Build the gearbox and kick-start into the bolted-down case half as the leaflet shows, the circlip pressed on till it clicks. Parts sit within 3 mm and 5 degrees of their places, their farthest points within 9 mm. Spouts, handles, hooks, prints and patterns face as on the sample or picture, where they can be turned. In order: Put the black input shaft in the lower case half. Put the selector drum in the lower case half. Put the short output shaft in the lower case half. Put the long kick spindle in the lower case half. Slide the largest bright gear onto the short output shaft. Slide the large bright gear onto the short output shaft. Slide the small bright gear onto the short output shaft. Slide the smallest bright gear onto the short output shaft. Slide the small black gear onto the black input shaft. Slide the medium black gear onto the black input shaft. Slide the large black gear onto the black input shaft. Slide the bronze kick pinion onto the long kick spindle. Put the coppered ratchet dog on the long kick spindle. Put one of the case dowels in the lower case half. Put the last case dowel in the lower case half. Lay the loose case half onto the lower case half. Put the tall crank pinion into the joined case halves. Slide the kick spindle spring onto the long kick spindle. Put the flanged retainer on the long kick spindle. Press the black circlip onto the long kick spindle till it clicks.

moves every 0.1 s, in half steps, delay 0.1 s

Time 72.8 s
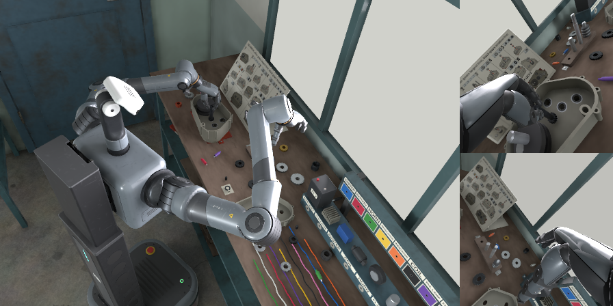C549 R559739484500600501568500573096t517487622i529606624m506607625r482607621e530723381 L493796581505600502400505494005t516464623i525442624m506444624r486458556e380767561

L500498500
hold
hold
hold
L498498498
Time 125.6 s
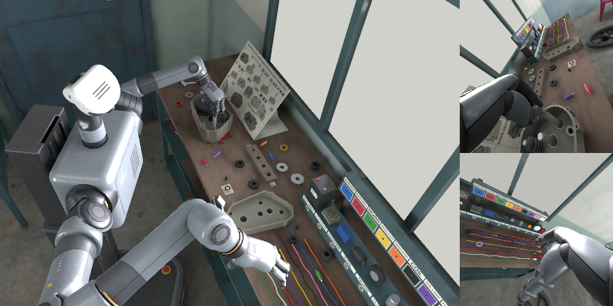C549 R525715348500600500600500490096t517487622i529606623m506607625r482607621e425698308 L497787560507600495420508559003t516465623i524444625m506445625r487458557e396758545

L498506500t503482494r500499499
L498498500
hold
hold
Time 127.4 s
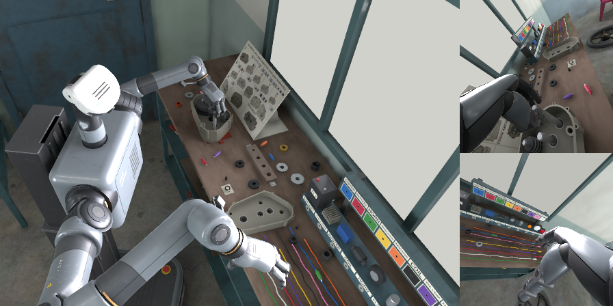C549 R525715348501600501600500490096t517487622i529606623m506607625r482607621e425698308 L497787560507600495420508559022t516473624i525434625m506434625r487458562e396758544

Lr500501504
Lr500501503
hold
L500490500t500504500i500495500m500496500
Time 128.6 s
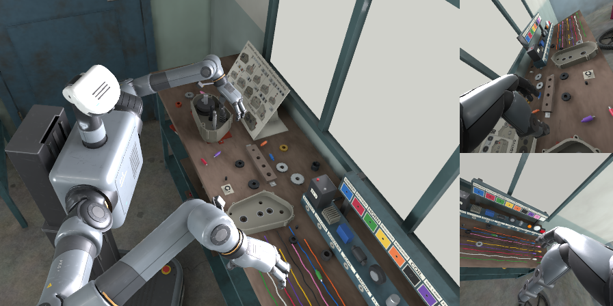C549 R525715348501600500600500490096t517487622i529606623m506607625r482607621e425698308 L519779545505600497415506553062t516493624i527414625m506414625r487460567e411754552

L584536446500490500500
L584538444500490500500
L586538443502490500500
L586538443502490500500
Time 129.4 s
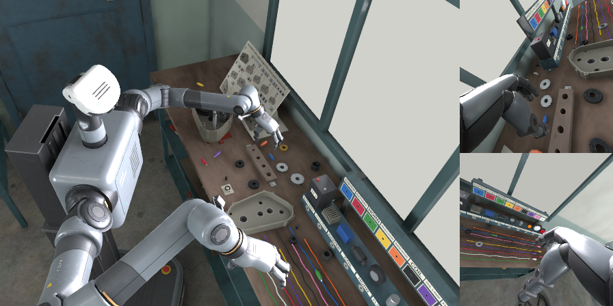C549 R525715348501600500600499490096t517487622i529606623m506607625r482607621e425698308 L556795521502600498408503540062t516493624i527414625m506414625r487460567e446759547

L586538441502490500500
L586538441500490500500
L586538443500490500500
L578536448502492500500
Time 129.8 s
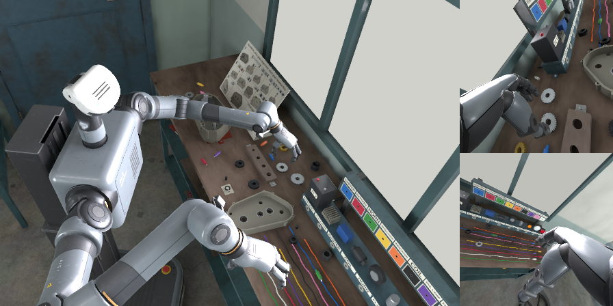C549 R525715348501600500600499490096t517487622i529606623m506607625r482607621e425698308 L575803509501600499406501533062t516493624i527414625m506414625r487460567e464762535

L565530456502494500500
L548522466502496498500
L531514476502496498500
L516508486
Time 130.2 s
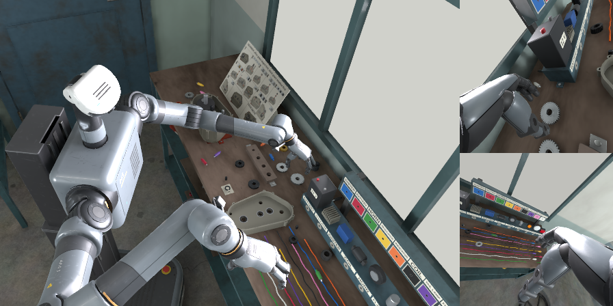C549 R525715348501600500600500490096t517487622i529606623m506607625r482607621e425698308 L587807502501600500404501529062t516493624i527414625m506414625r487460567e475762525

L505506495
hold
hold
L500500498
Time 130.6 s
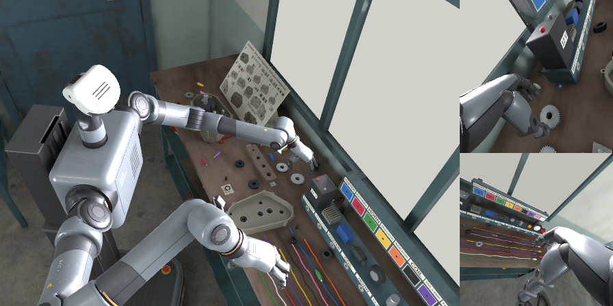C549 R525715348500600501600500490096t517487622i529606623m506607625r482607621e425698308 L587808501502600500404501529062t516493624i527414625m506414625r487460567e475762524

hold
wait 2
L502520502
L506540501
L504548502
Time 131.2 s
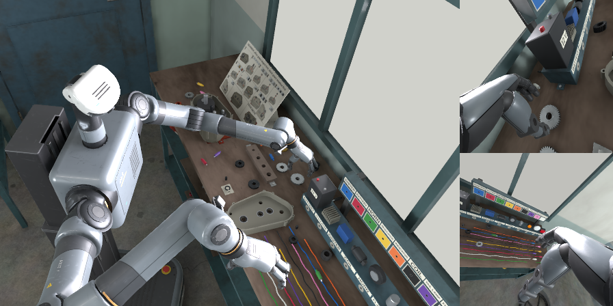C549 R524715348501600501600500490096t517487622i529606623m506607625r482607621e425698308 L588811501501600500404501529062t516493624i527414625m506414625r487460567e476763522

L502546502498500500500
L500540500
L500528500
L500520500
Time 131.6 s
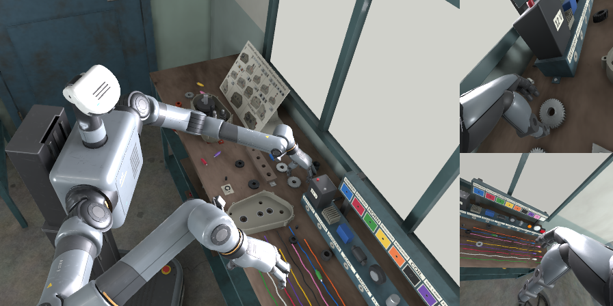C549 R525715348500600501600500490096t517487622i529606623m506607625r482607621e425698308 L588820501501600499404501529062t516493624i527414625m506414625r487460567e477764519

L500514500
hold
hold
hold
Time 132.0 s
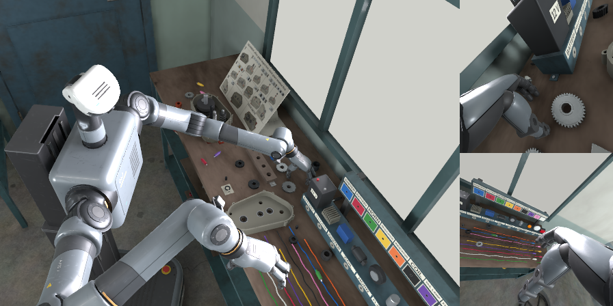C549 R524715348501600501600500490096t517487622i529606623m506607625r482607621e425698308 L589823501501600499404501529063t516493624i527414625m506414625r487460567e477764518

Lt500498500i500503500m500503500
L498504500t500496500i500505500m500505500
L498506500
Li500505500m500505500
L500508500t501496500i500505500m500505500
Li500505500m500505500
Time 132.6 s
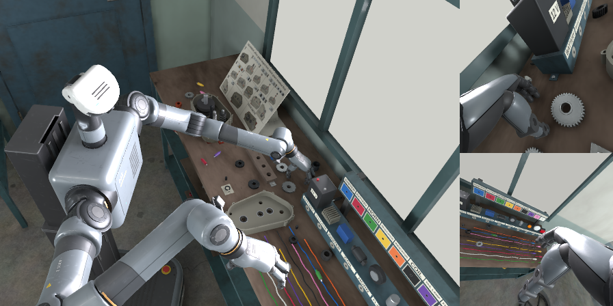C549 R524715348501600501600499490096t517487622i529606623m506607625r482607621e425698308 L588823501501600499404501529056t516492624i527420625m506419625r487460567e477764518

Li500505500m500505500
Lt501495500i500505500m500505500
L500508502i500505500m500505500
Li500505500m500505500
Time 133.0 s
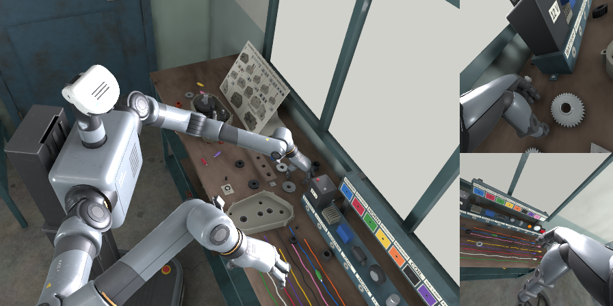C549 R524715348501600501600499490096t517487622i529606623m506607625r482607621e425698308 L588823501501600499404501529050t516492624i526426625m506424625r487460567e477764518

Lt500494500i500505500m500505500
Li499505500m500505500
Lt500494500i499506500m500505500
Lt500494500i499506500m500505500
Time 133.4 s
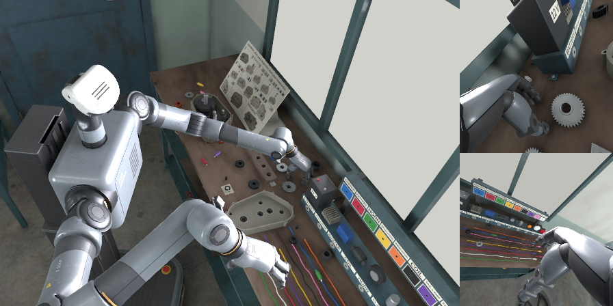C549 R524715348501600501600499490096t517487622i529606623m506607625r482607621e425698308 L588823501501600499404501529042t516490624i526431625m506430625r487460567e477764518

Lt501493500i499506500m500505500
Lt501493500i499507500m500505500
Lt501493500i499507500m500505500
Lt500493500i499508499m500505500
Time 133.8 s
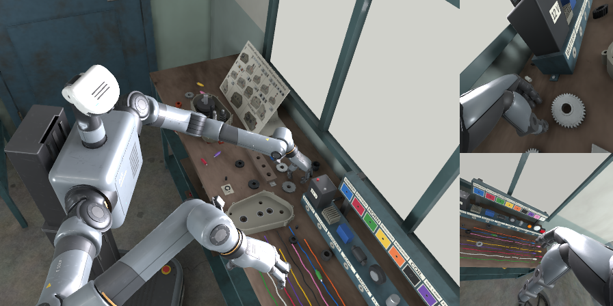C549 R524715348501600501600499490096t517487622i529606623m506607625r482607621e425698308 L589822501502600499404502529031t517484624i525436626m506436625r487460567e477764518

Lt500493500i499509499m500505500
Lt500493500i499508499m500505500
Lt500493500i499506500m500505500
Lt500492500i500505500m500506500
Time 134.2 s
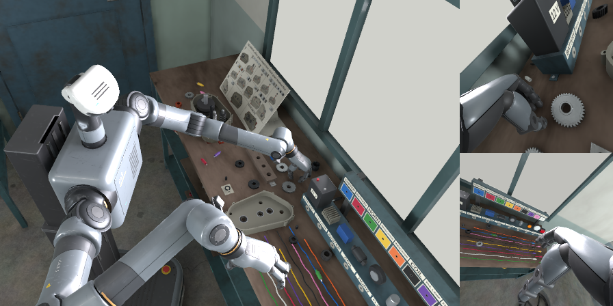C549 R524715348501600501600499490096t517487622i529606623m506607625r482607621e425698308 L588822501501600499404501529019t517480624i524445625m506442625r487460567e477764518

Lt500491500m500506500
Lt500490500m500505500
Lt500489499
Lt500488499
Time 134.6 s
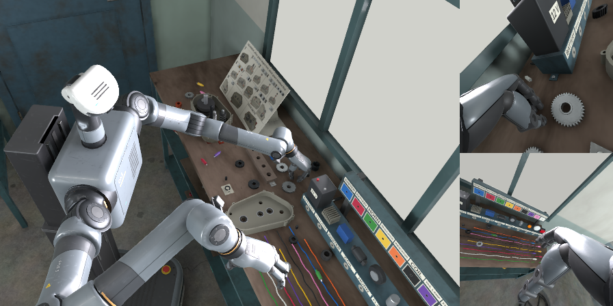C549 R524715348501600501600499490096t517487622i529606623m506607625r482607621e425698308 L588822501501600499404501529010t517476625i524449625m506448625r487460567e477764518

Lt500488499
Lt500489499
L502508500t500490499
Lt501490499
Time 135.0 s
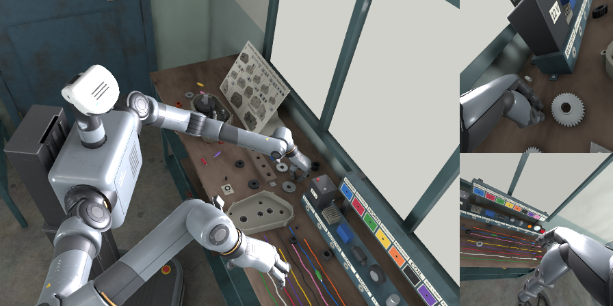C549 R524715348501600501600499490096t517487622i529606623m506607625r482607621e425698308 L588822501501600499404501529001t516467624i524449625m506449625r487460567e477764518

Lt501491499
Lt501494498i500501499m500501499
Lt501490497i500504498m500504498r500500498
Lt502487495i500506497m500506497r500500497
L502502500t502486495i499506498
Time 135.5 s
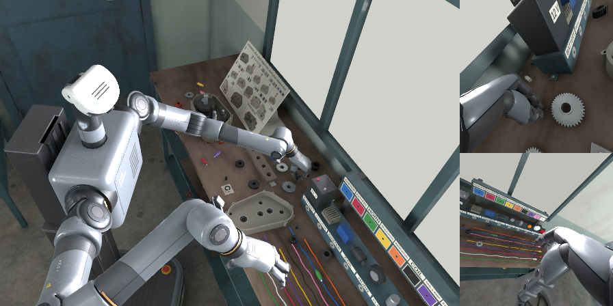C549 R524715348501600501600499490096t517487622i529606623m506607625r482607621e425698308 L588823501501600499404501529000t516460623i524450624m506451624r487460565e477764518

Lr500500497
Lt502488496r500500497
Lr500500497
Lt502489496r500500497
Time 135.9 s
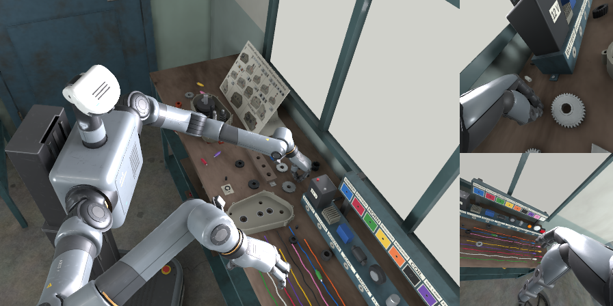C549 R524715348501600501600500490096t517487622i529606623m506607625r482607621e425698308 L589823501501600499404501529000t516459623i524449624m506451624r487459562e477764518

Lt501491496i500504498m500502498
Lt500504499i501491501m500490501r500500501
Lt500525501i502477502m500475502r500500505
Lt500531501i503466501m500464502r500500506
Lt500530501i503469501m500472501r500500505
